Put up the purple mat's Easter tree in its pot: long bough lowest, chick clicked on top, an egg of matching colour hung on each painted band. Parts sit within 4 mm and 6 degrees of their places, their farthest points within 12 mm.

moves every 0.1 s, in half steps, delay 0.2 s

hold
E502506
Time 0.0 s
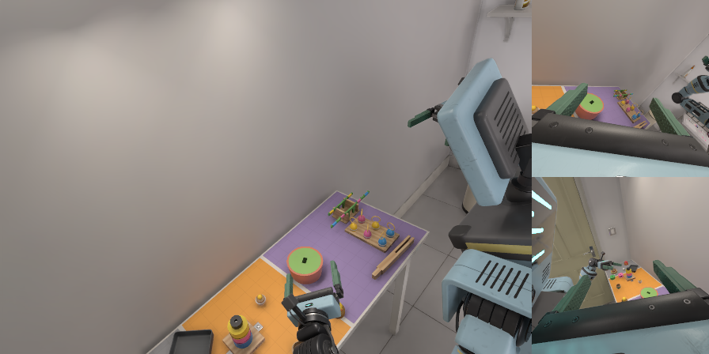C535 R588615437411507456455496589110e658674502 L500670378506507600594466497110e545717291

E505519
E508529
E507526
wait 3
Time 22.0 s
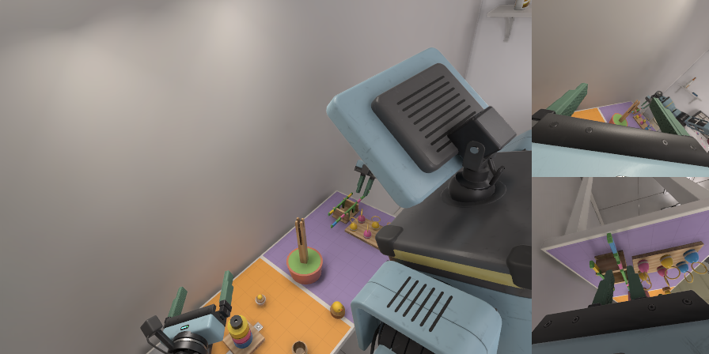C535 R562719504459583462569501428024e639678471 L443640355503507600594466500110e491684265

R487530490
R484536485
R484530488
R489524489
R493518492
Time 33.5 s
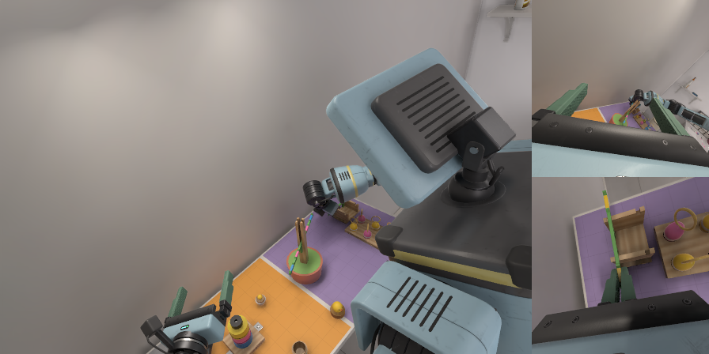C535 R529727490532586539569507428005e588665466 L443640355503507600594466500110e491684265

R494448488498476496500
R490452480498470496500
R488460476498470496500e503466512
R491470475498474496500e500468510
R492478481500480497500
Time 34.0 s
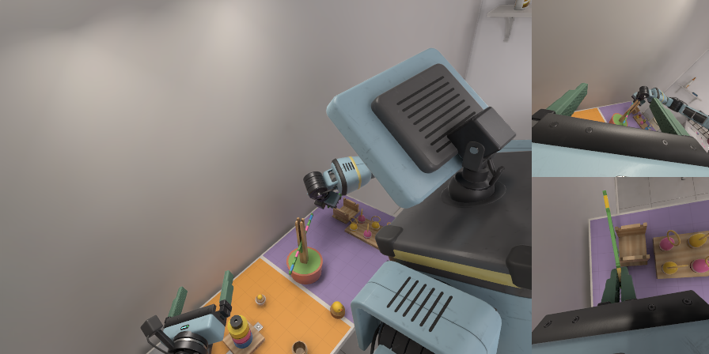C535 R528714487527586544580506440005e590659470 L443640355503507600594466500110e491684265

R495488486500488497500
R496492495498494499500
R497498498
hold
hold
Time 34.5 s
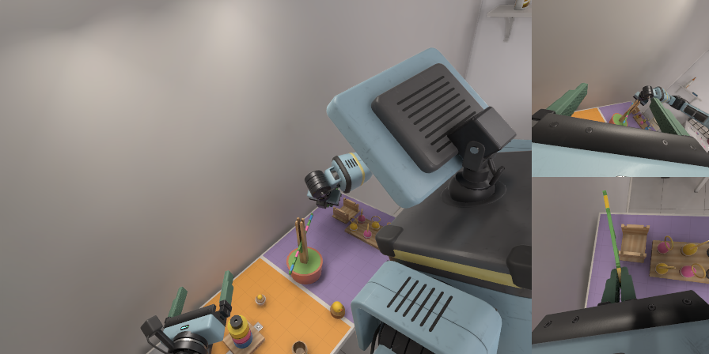C535 R527709483522586547589503454005e590654471 L443640355503507600594466500110e491684265

R498492493500494500500
R494486485501488498500e498480503
R490476474501480498500e494466505
R487470465500472497500e496468505
R486464459498466496500e496468505
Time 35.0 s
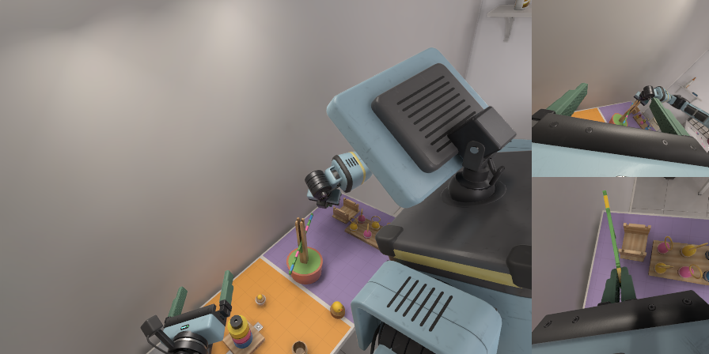C535 R526707481519586548591502460005e590652472 L443640355503507600594466500110e491684265

R484460455498464496500e492456504
R487460452498464496500e493456502
R486458449500462497500
R488460447500464497500
R488460447500464497500
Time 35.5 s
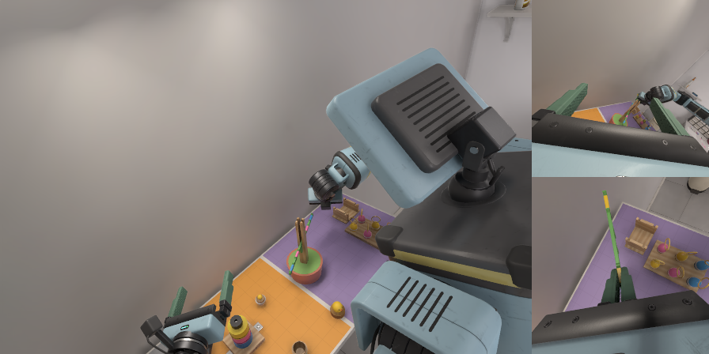C535 R522697469505585552600499491005e589642473 L443640355503507600594466500110e491684265

R488456447500464497500
R489456446500464497500e491456495
R488456443500464497500e489444494
R490454441498464499500e491452493
R491456440498464499500
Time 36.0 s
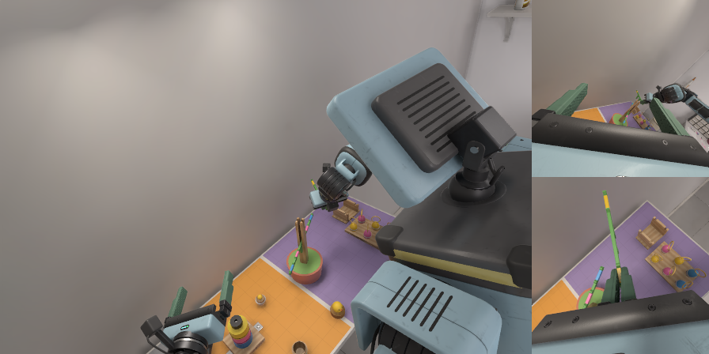C535 R519685454490585551597497525005e587634472 L443640355503507600594466500110e491684265

R489452439498462499500
R489452436500462497500
R489452433500464500500
R489450433500464500500
R489448433498464499500
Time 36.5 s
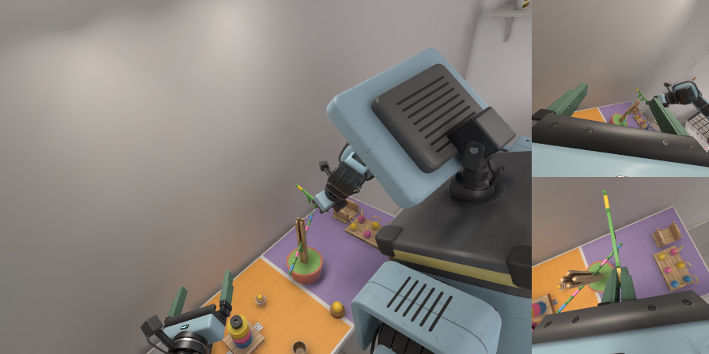C535 R516673438474586544582496557005e584624470 L443640355503507600594466500110e491684265

R488446430498464499500
R489448433499462502500
R484456452499462502500
R483472479500466500500
R486502512500470500500e524504518
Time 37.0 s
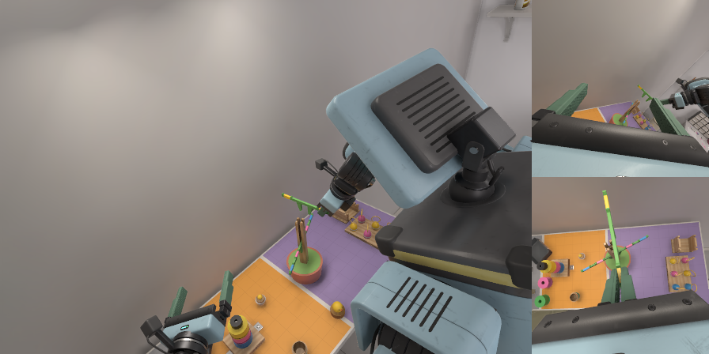C535 R513659419460586533558496581005e579616465 L443640355503507600594466500110e491684265

R491528534499474502500
R497538530497480500500
R499532514500488500500
R499516502500494500500
hold
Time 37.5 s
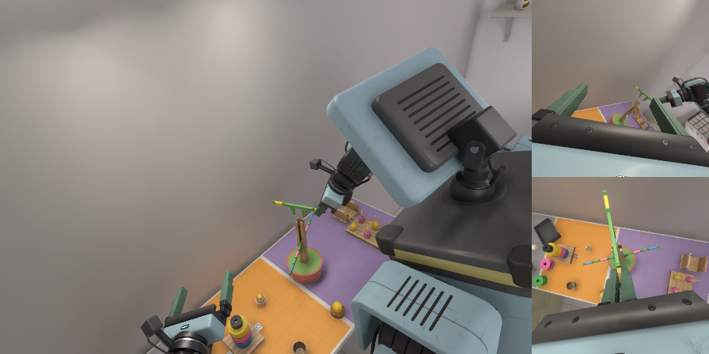C535 R510662423454586522537496593005e585619470 L443640355503507600594466500110e491684265

hold
hold
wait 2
R500510500
R500522503502498501500
R500530503
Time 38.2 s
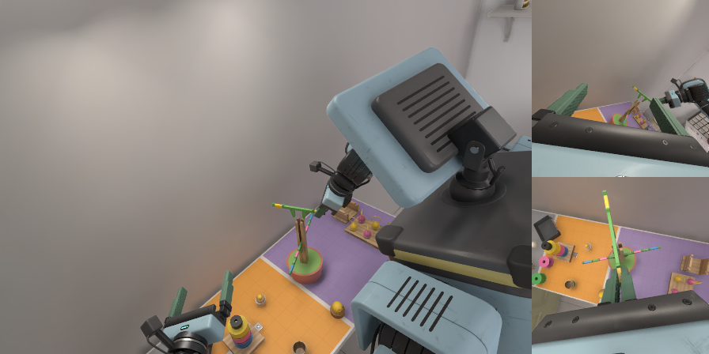C535 R510664423454586521536497593005e586621470 L443640355503507600594466500110e491684265

R500532500500500500500
R498534499
R498536499
R500540500
R500540500
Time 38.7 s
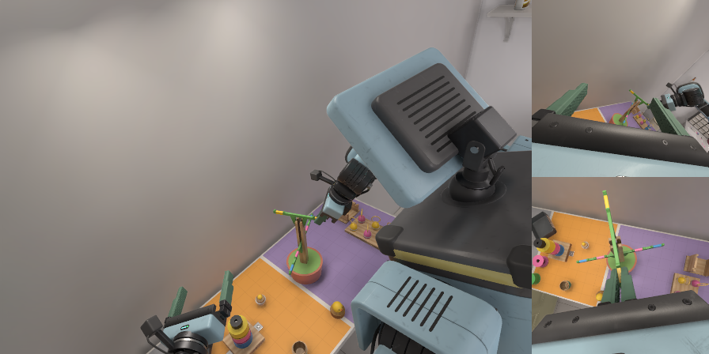C535 R510672423453586521535496594005e585625471 L443640355503507600594466500110e491684265

R500538500
R500532500
R500524500
R500516500500500500518
R500508500
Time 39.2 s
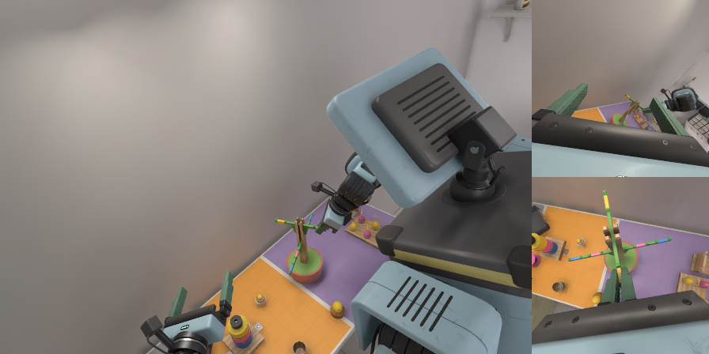C535 R510682423453586521535496594005e585631471 L443640355503507600594466500110e491684265

hold
hold
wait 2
R508486496e502484501
R516476492500498500500
R528488481496490502500
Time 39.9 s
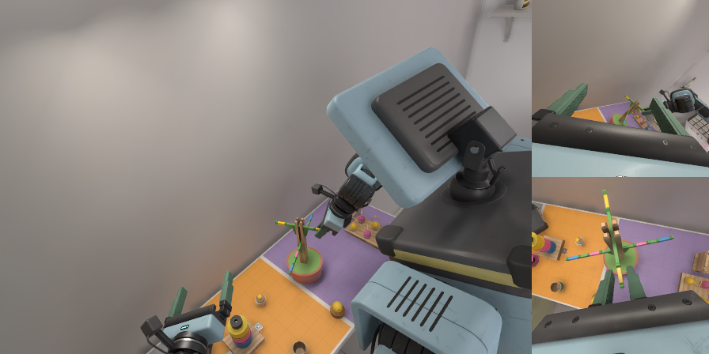C535 R511682423453586521535496594023e585632471 L443640355503507600594466500110e491684265

R536514467490482503528
R535550459488476503500
R529576456489474504500
R519584449492476504500e507560501
R515582441495478504500e493556489
